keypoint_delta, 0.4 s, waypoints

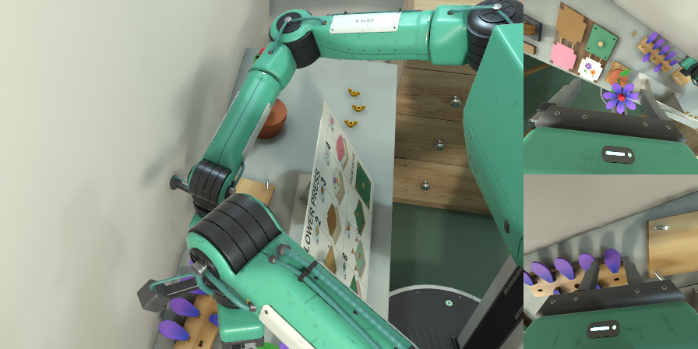R -115 1066 703, -9 99 4, 32 -1 95, 46. L -25 680 309, 0 100 0, -13 0 99, 110. Base. Camera 1143, 0 77 64, 100 0 0

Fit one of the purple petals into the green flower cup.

R498531506499499499499500499 L500500500 B500500500
